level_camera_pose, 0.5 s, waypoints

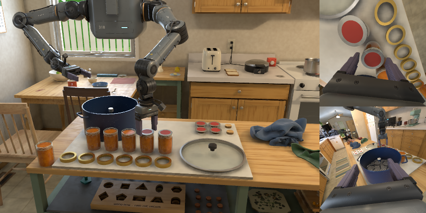R -436 392 1567, 82 21 -53, -54 0 -84, 84. L -60 545 1180, -1 100 0, -76 0 -65, 75. Base. Camera 665, 0 34 94, 100 0 0
R391598642582521447446500416084 L485636545499600500424500435075 B500500500

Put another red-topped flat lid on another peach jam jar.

L488631548499600500424500435080
